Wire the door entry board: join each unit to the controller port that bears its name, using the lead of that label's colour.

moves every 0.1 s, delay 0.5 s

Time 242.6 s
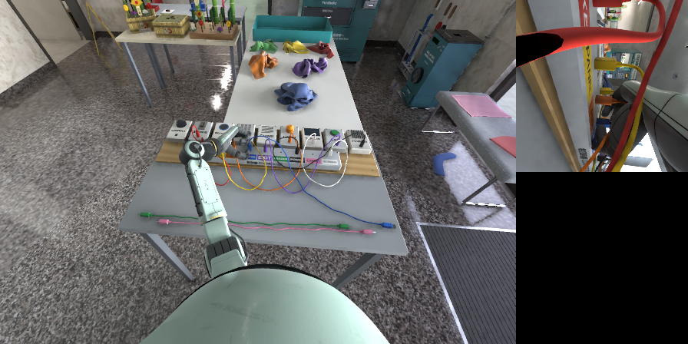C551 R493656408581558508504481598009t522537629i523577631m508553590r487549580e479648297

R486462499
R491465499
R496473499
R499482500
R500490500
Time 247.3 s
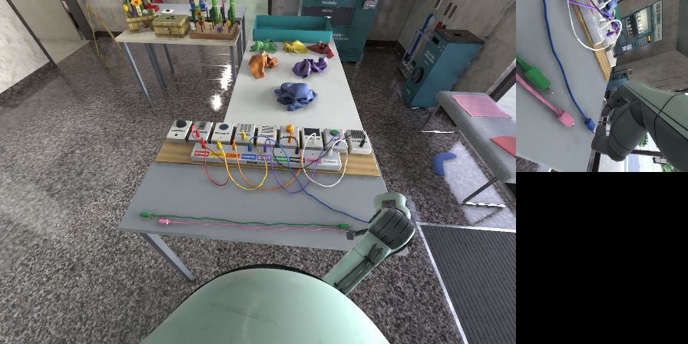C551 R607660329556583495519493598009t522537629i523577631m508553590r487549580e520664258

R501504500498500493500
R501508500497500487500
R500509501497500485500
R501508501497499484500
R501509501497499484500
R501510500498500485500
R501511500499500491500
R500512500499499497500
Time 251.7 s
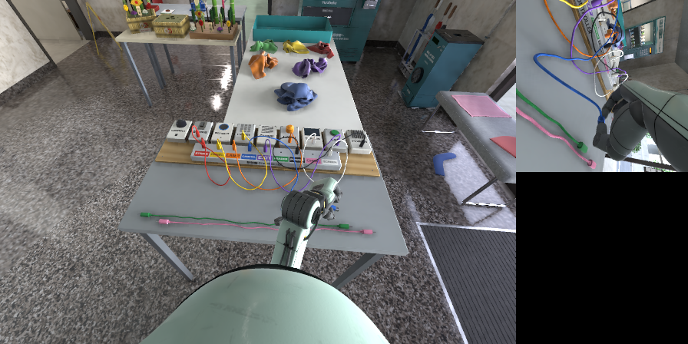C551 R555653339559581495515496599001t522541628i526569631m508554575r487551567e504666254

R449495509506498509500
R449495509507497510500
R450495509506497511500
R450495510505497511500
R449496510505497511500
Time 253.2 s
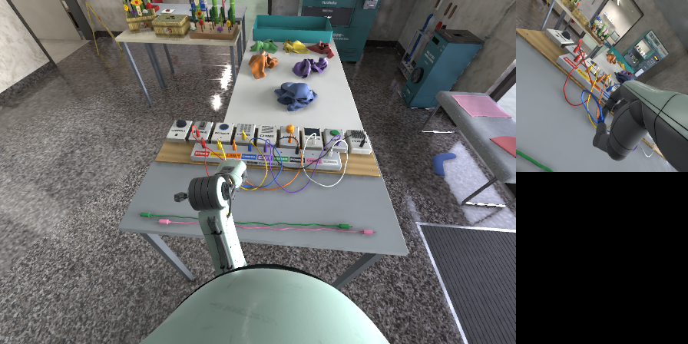C551 R481647353514598516510483598001t522541628i526569631m508554575r487551567e493664265

R451495512499498512500t502509496i502491495
R452496515498498511500t502511495i502490494
R453496519497499511500t501512494i502488493
R455496524495500510500t502514493i503487492
R457496529494500509500t502515492i503486491
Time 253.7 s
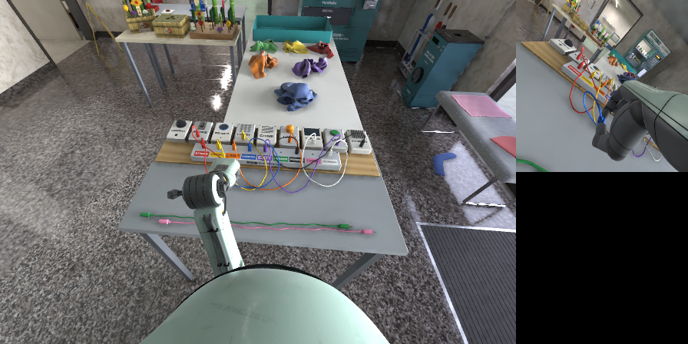C551 R469646356504599517510483598002t523540628i524569631m508554575r487552566e489662270

R461497534495499509500
R465497538496499509500t502516493i502484491
R470497543499500510500
R475498546501500511500
R480500548502499511500
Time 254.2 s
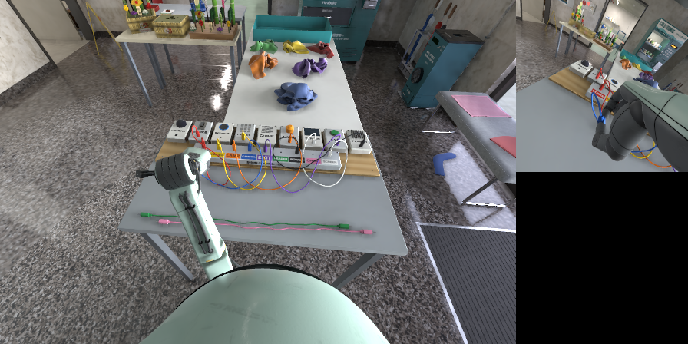C551 R442644366484598510511492599002t523541628i526569631m508554575r486552567e478655284

R484500550502499510500
R487501551502500511500
R489502551503500511500
R490504550503500510500
R490505549503500510500
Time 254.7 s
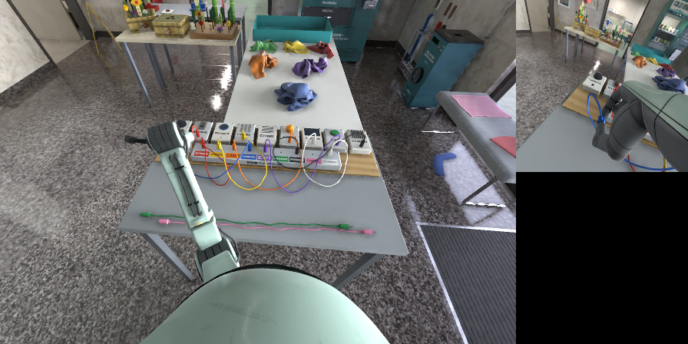C551 R424643389467594504511499599001t523541629i525568631m508554575r486552567e473645299

R492509546502500509500
R493513540502500508500
R496515528502501505500
R498514514
R500510506
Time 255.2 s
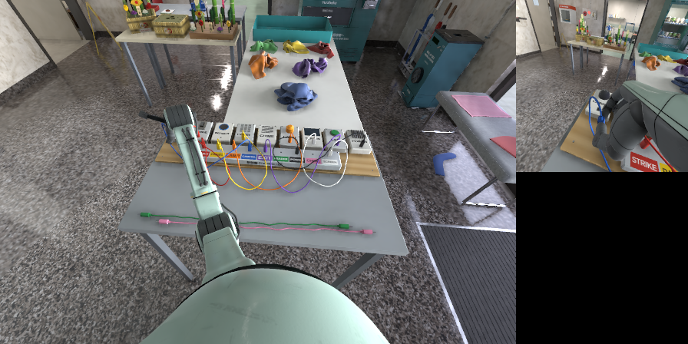C551 R415644416450587505509499600001t523541629i525568631m508554575r486552567e474633313

R500505503t502515493i502485491
Rt501511495i501489494r500500499
Rt501507497i499492495
R501500500
Ri501492496
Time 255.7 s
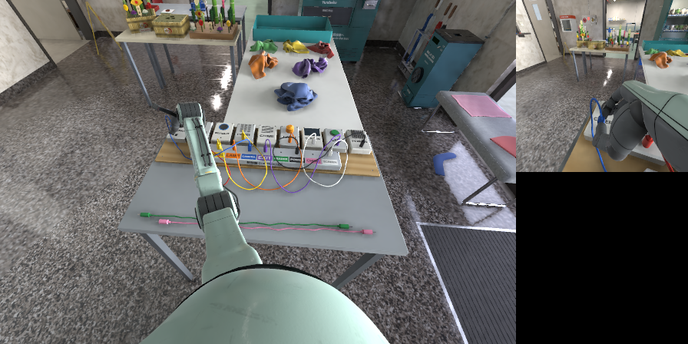C551 R411650432442582506509499600001t523541629i525568631m508554575r486552567e474626319

Rr500500501
hold
R500500500
hold
hold
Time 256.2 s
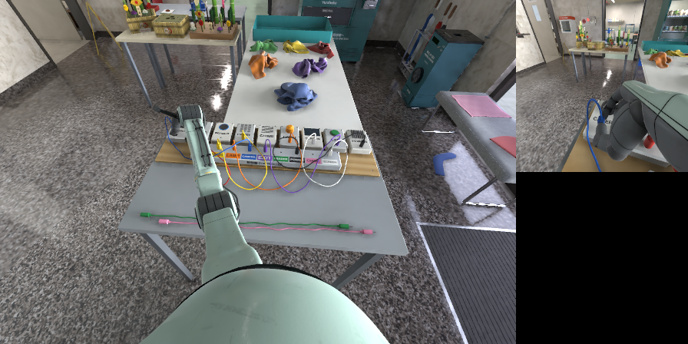C551 R411651432442582507509498600002t522541629i525568631m508554575r486552566e474627319

R500501500501504501500
R499503500501509501500
R499506499500507500500
R499505499t502509496i501491495
R500505500t502507497i501492496
R501504500
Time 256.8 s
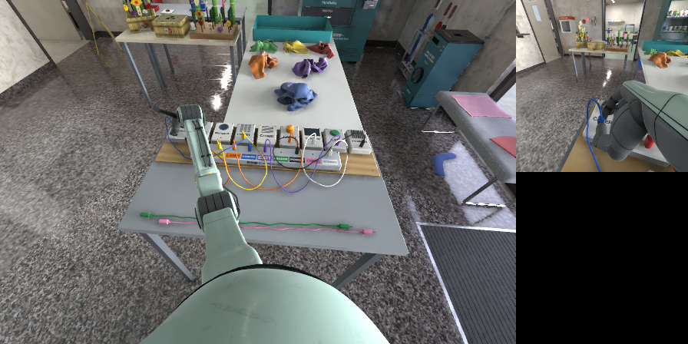C551 R411651433442581509512497599002t522541629i525568631m508554575r486552567e474627318

R500503500
Rt501508497
R500502500t501510496i502490495
Rt501512495i502489493
Rt501513494i502487492
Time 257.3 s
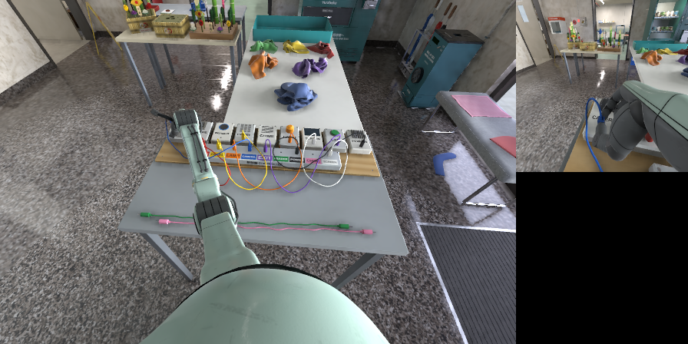C551 R411654433443581513518497598002t523540629i525568631m508554575r486552567e473629316

Rt502515493i503486491
Rt502516492i504484490
hold
hold
Ri503484491
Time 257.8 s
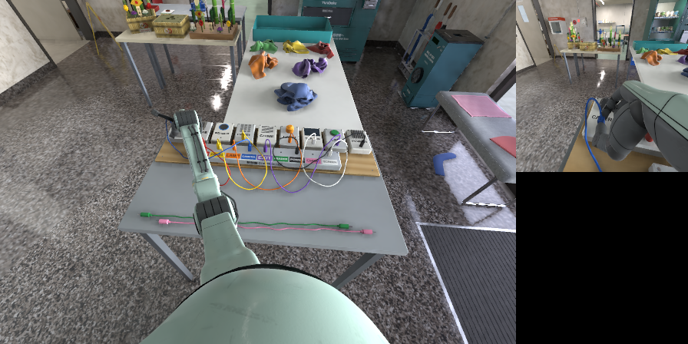C551 R411654433443581513518497598002t523541629i524568631m508554575r486552567e473629317

Rt502518491i504483490r500499500
R500504500t503525486i505477484m500500501
R500506500
R500508500t504526485
R500508500i505476483
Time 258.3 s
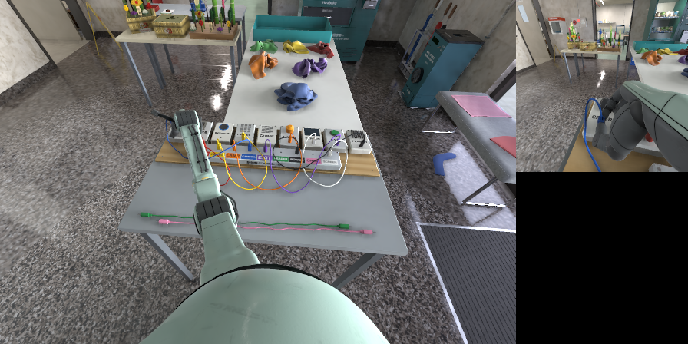C551 R411654433443581513518497598002t523541629i525568631m508554575r486552567e473629317

R499509500
R499512500m500500499
R499515500
R498518500
R498519500
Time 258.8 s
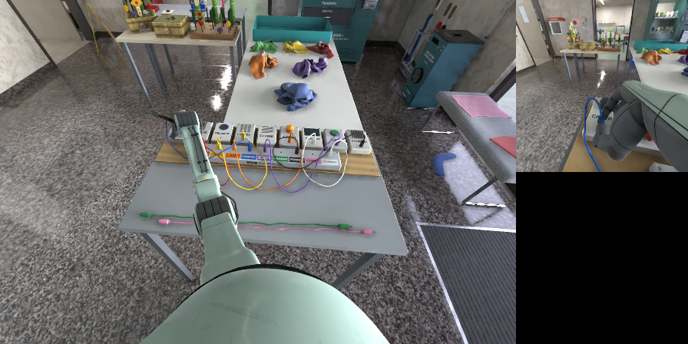C551 R411655433443581513518497598001t523541629i525568631m508554576r486551567e473629317

R498518500
hold
R500510500
hold
hold
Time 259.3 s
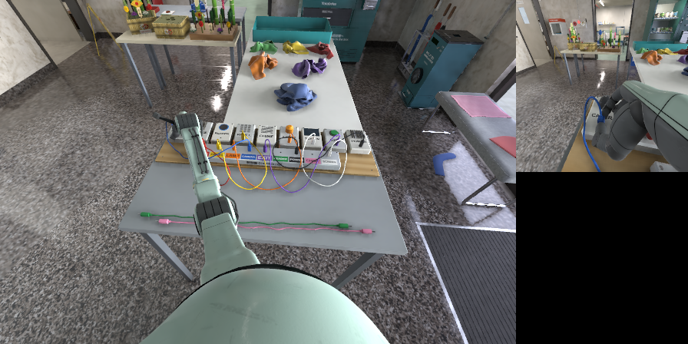C551 R411658433443581513518497598002t524541629i525568631m508554575r486551567e472630317

R500505500
R500501500t501520489i503481488
R500501500499500501500t500507497i501493497
R500501500t500499500i499500500
Ri500501500
Rt500499500
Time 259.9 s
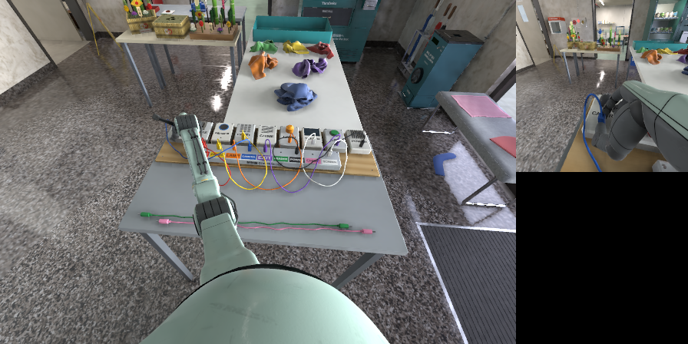C551 R411658433443581513518496598001t524541629i525568631m508554575r486551567e472629317

Rt500499500i500501500
Rt501497500i500503500
Rt500494500i499508500m500499504r500499503
Rt500496500i499507499m500498508r500497507
Rt499499500i499503500m500498509r500497508
